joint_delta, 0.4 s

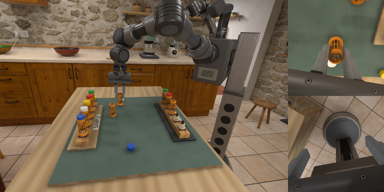R joints 149 3 -96 112 -57 52 -147, 317 15 1144, 0 0 -100, 0 -100 0, 110. L joints -10 115 -9 101 -65 20 51, 356 634 919, 0 0 -100, 82 57 0, 25. Torso joints 647. Base. Camera -153 1160 1222, 52 -76 -38, -82 -58 5

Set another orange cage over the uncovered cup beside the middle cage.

R500500499499500501499500 L777545273612472511480495 B500500500
